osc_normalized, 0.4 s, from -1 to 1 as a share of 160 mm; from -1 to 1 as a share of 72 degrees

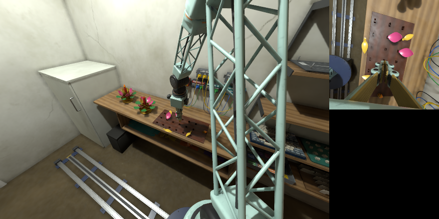R 649 -156 109, 13 -15 -98, 66 -72 20, 2. Base. Head -20 37. Camera 62 181 682, 75 -27 -60, -34 -94 0

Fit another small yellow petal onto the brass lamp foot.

[0.311, 0.154, 0.224, 0.035, -0.008, -0.196, 1.00, 0.000, 0.000, 0.000, 0.000, 0.000]
